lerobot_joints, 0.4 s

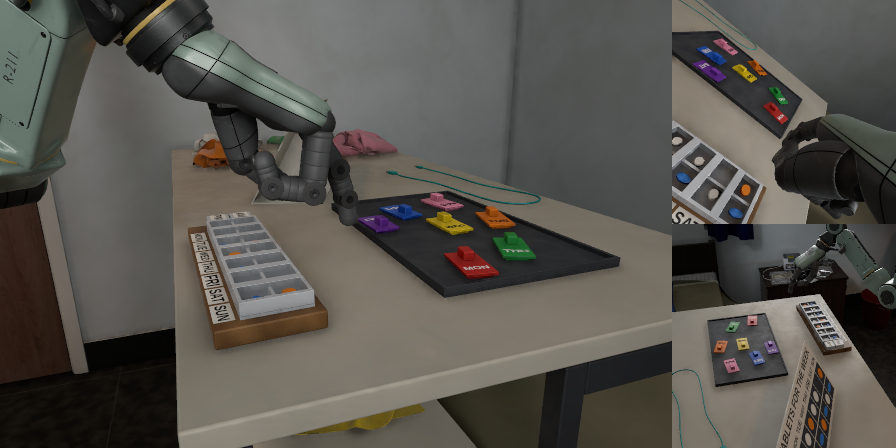R joints 52 20 109 33 -106 -44, 482 -332 104, 0 0 -100, 99 13 0, 0, tips 41 95 112, 37 132 145, 7 47 82, -13 44 76. Torso joints 623. Base. Camera 448 -745 230, 20 94 -29, 98 -22 -3
{"j1.pos": 52.4, "j2.pos": 20.0, "j3.pos": 109.1, "j4.pos": 32.8, "j5.pos": -105.6, "j6.pos": -44.3, "grip.pos": 0, "thumb_x.pos": 41.4, "thumb_y.pos": 94.8, "thumb_z.pos": 112.3, "index_x.pos": 37.1, "index_y.pos": 131.5, "index_z.pos": 144.9, "middle_x.pos": 6.9, "middle_y.pos": 47.2, "middle_z.pos": 81.7, "ring_x.pos": -13.1, "ring_y.pos": 43.6, "ring_z.pos": 76.3, "t1.pos": 622.7, "forward.pos": 0.0, "left.pos": 0.0, "turn_left.pos": 0.0}

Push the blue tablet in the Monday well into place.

{"j1.pos": 52.0, "j2.pos": 16.5, "j3.pos": 115.3, "j4.pos": 33.9, "j5.pos": -107.6, "j6.pos": -43.1, "grip.pos": 0, "thumb_x.pos": 42.2, "thumb_y.pos": 93.4, "thumb_z.pos": 113.8, "index_x.pos": 37.2, "index_y.pos": 131.4, "index_z.pos": 144.8, "middle_x.pos": 6.8, "middle_y.pos": 48.2, "middle_z.pos": 77.0, "ring_x.pos": -13.1, "ring_y.pos": 45.6, "ring_z.pos": 70.3, "t1.pos": 622.6, "forward.pos": 0.0, "left.pos": 0.0, "turn_left.pos": 0.0}
